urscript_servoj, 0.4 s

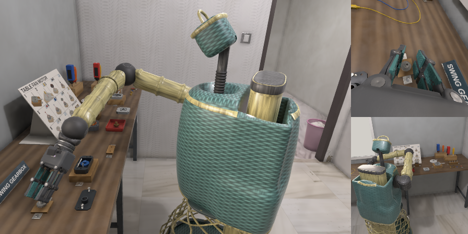R joints 106 -11 83 99 82 31 28, 442 546 859, -4 76 -65, 100 6 1, 30. Torso joints 422. Base. Camera -164 948 1397, 36 -85 -38, -91 -41 6
servoj([1.8428, -0.1855, 1.4457, 1.7298, 1.4340, 0.5404, 0.4839])
rq_move(187)
set_torso([0.422])
set_base([0.000, 0.000, 0.0000])

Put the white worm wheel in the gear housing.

servoj([1.8400, -0.1870, 1.4410, 1.7319, 1.4222, 0.5366, 0.4928])
rq_move(255)
